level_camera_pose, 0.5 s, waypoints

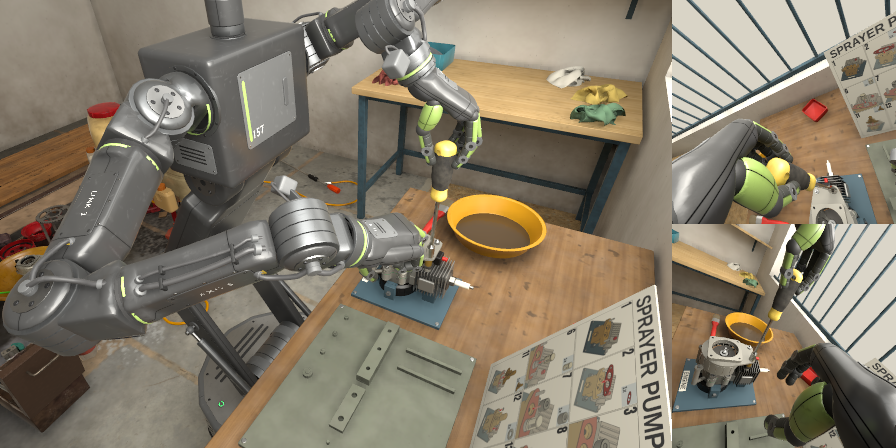R 71 433 479, 16 94 30, 84 -29 45, 46, tips 15 16 124, 24 78 125, 7 77 125, -10 41 66, -21 39 60. L 165 325 604, 0 100 1, -99 0 13, 22, tips 16 -28 123, 21 -65 125, 4 -66 126, -12 -59 122, -27 -60 109. Base. Camera 1476, -1 60 80, 100 2 0
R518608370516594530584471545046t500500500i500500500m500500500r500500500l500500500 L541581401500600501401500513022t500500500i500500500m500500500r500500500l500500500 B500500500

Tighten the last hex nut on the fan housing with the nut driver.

Rt500499500m500501500 L541581401499600500462499592007t504464483i499522491m501516494r500499500
